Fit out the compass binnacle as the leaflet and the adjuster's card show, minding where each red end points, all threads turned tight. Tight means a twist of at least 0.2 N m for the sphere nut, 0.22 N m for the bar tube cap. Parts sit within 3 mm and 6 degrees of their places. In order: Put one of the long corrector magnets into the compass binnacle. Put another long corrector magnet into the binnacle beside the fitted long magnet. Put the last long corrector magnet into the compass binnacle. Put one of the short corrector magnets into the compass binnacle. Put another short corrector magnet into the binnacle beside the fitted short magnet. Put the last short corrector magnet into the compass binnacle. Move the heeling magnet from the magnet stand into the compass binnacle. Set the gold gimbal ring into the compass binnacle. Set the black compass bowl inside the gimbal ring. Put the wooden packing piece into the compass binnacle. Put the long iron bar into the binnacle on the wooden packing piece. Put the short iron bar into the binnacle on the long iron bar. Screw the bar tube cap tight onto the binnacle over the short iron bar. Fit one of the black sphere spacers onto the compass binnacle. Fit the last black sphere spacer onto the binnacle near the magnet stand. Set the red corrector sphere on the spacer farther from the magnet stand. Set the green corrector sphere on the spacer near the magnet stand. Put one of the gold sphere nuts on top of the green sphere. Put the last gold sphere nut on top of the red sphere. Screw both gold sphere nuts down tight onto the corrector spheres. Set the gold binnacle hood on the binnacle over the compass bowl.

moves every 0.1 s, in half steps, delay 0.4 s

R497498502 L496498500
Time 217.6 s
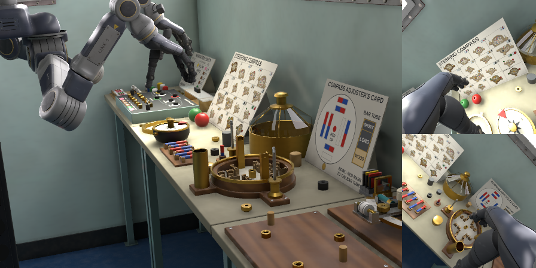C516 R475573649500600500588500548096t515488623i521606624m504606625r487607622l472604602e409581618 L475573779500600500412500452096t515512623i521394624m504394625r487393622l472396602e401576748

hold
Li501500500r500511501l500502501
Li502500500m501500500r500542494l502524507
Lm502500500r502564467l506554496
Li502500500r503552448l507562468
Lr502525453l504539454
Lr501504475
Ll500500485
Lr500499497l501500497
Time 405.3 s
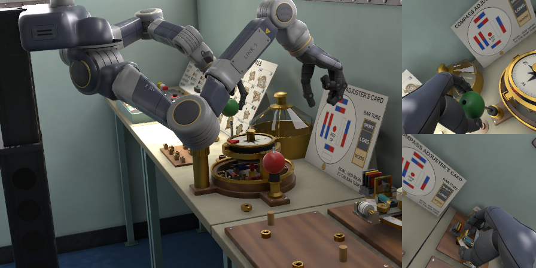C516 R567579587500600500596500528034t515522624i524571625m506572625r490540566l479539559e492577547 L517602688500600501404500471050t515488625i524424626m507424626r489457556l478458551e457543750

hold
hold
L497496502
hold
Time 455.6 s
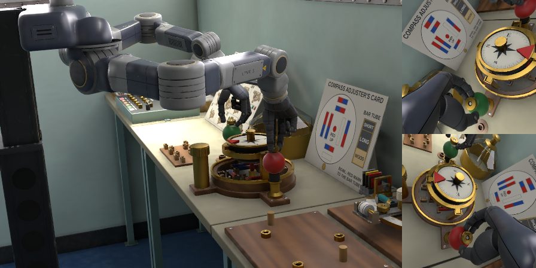C516 R541613611493598480535521591031t515524625i524570625m507570625r490541565l479539559e488557538 L518613687480598505405479522030t515476624i524431625m506430625r490460566l478461558e455545752

R495498499500392500500 L495500503500392500500
R496498498500392500500e535488556 L494498501500392500500e537512453
R496500498500406500500 L493498500499404503500
R497498499497448499500 L496500500501446502500
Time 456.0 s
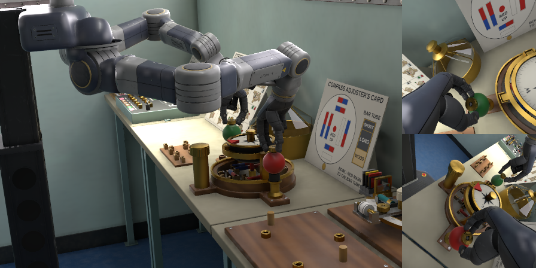C516 R541613611511598482450521584031t515524625i524570625m507570625r490540566l479539560e497560548 L518613687484598486423479440030t515476624i524431625m506430625r490460566l478461559e464543743

R498498501497484499500 L496500500500484500500
hold
hold
R497500499502502499500t500506500i500496500m500495500 L498500501500502500500t500495500i500504500m500505500
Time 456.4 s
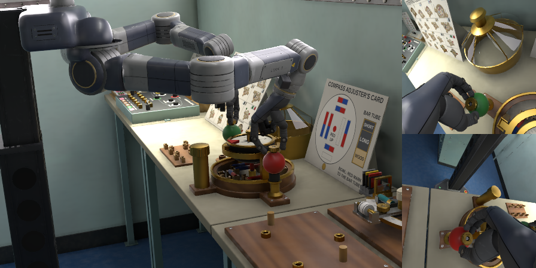C516 R541613611520598495405521524031t515524625i524570625m507570625r490540566l479539560e503557558 L518613687498598479488479403030t515476624i524431625m506430625r490460566l478461559e471546734

R497500499502504499500 L500500500500504500500
R498498501500504500500i500496500m500495500 L498500501500504500500i500505500m500505500
R497498502500508500500t499500500i499496500m500499500 L497498499500508500500t500501500i500505500m500506500
R497498502500520500500i500496500 L497500499499520498500i499500500
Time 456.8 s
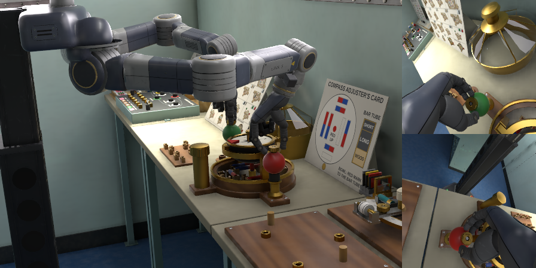C516 R541613611521598496404521517031t515524625i524570625m507570625r490540566l479539560e504557559 L518613687499598479495479402030t515476624i524431625m506430625r490460566l478461559e472547733

R498500501500538500500t500502499i499500500m500498499e494500490 L499500498499538498500i500499500m500507499e491492512
R499500503500566500500t501508498i500499500m500496499r500500499l500500499 L501500497500568500500m500507499
R499498503499594498500t502512497i499498499m500495498r500500497l500500497e476510459 L502500496500594500500t500496499i500503499m500503498e471488538
R499498503501606497500i499496499 L501500495499606498500t500490498i499506499m500503498r500500498l501500499
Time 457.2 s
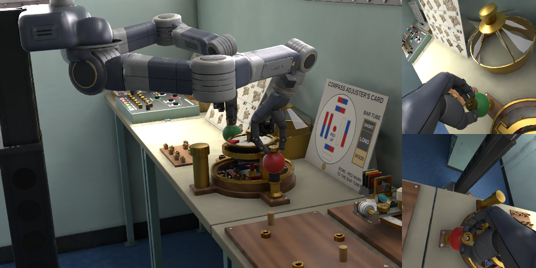C516 R541613611521598495405521521023t515528625i524565625m507566626r490540566l479539560e503558558 L518613687498598479492479403024t515473625i524435626m506434626r490460566l478461559e472546733

R500498500502606499500t502512497i499495498m499495498r500500497e463504450 L500498493499610498500t501486497i499508499m500504498r500500497l501499497e459496548
R500498500502606499500t502513497r500500497l501501498 L500498493497610499500i499507498m500505498
R500498500502608499500t503514496i499494498m499494498l501501498e462490455 L499498494497608499500i499508498m500506498r500500497l501500497e458512543
R500498500502604499500m500494498r500500497l501501498 L498498492499604498500r500500497l500500498
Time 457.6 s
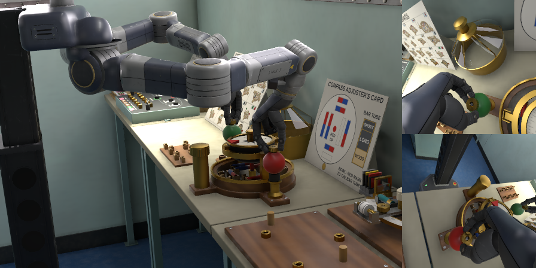C516 R541613611516598486426522563022t514528624i524565626m507565625r490540565l479539559e500559552 L518613687488598483448479417023t515474624i524434625m506439626r490460566l478461559e467544739

R499498498500600500500r500500497l500500498e469474472 L496498493499600498500l500500498e473524525
R499498498500596500500 L496498493497596499500r500500497l500500498e481528518
R499498498500594500500r500501497l500500498 L494498494497594499500e490536511
R499496498500594500500 L492498495499594498500r500499497l500499498e501546502
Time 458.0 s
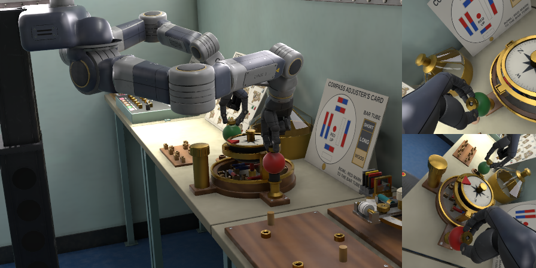C516 R541613611504598479485522597021t514529624i524565625m506565625r490540562l479540556e491559541 L518613687479598494406479473020t515472624i524435626m506438625r490460563l479460557e458545749

R498498497500594500500e507470508 L492498495500594500500e511546496
R498498497502596499500t502512497i499493498r499501499l500501499 L491498496498596501500e520536483
R498498497500600500500 L491498496500600500500t500489497r499499499l500499498e530528473
R498498497500602500500e536484537 L490498499500602500500e539522468
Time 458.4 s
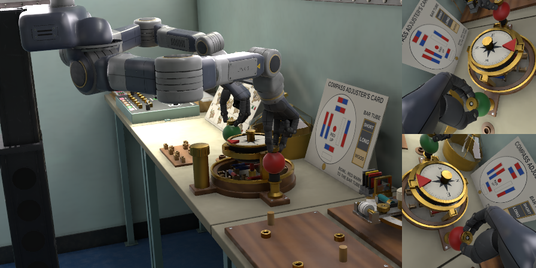C516 R541613611488598482555521580021t515529624i524565625m506565625r490540559l479540554e486551536 L519613687482598509413479544020t515472624i524435626m505438625r490460560l479460554e454550754

R496498498500606500500r500502499l500501499 L488500500501604502500e545516457
R496496498500608500500 L489498502501608502500m501505498r500499499e548506451
R496498498500608500500 L490498503501610502500e547496446
R495498499500608500500 L491498505502608499500e546492445
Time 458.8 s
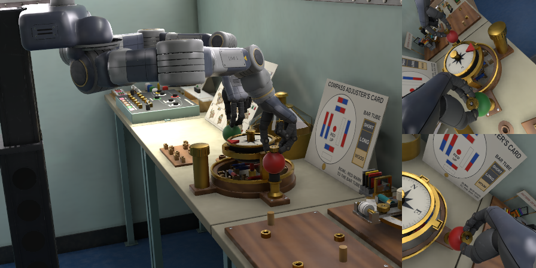C516 R541613611480598495595521524021t515530624i524566625m506565625r490541557l478541552e489544539 L519613687493598519464480591020t516471624i524435626m505438625r490459558l478459552e457558751

R495498499500608500500t506514497m500496499 L492498507502608499500e542488445
R497496502500598500500 L492498507503598501500e533482453
R500498504500560500500t511513497m500499500 L495498508503558501500t496488497m500503499r500499499e521490469
Le507500489
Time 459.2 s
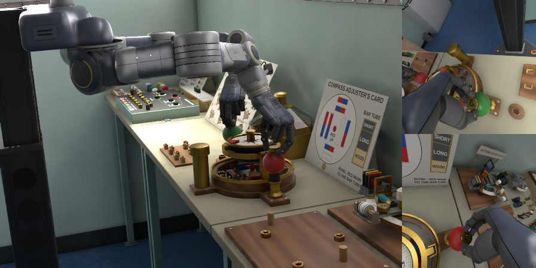C516 R541613611484598513578521440020t512529624i524565625m506564625r490543556l478542551e497543549 L519613686511598517549480585020t516472624i524435626m506439625r490458556l478458551e466560741

hold
R502498503t513513497i499493499
R499500503500500500500 L498500501500500500500
hold
